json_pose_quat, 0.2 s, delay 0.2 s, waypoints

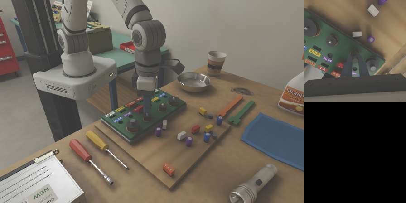R 544 -247 83, 0 0 -100, 29 -96 0, 15. Camera 743 -713 443, -30 77 -55, 92 38 2
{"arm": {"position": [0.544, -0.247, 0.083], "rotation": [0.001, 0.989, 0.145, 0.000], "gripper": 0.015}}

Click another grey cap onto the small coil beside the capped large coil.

{"arm": {"position": [0.544, -0.247, 0.071], "rotation": [0.002, 0.990, 0.140, -0.003], "gripper": 0.000}}
